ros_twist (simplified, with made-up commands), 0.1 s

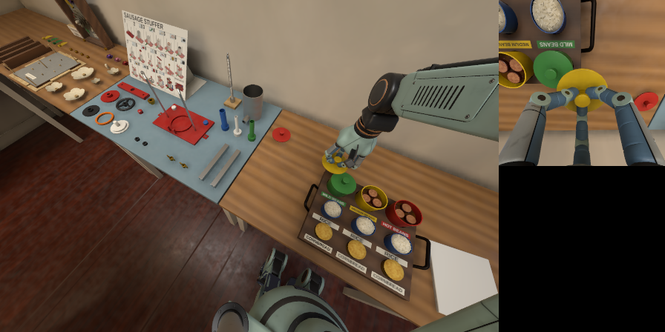R 419 130 143, 0 1 -100, 51 86 1, 13, tips 0 -14 145, 13 8 145, -13 8 145. Base. Camera 33 242 613, 42 24 -88, 50 -87 0

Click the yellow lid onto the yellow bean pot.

twist: {linear: {x: -0.034, y: -0.231, z: -0.005}, angular: {x: 0.00, y: 0.00, z: 0.00}}
gripper: {position: 0.000}
thumb: {thumb_x: 0.000, thumb_y: 0.000, thumb_z: 0.000}
index: {index_x: 0.000, index_y: 0.000, index_z: 0.000}
middle: {middle_x: 0.000, middle_y: 0.000, middle_z: 0.000}
cmd_vel: {linear: {x: 0.000, y: 0.000}, angular: {z: 0.00}}
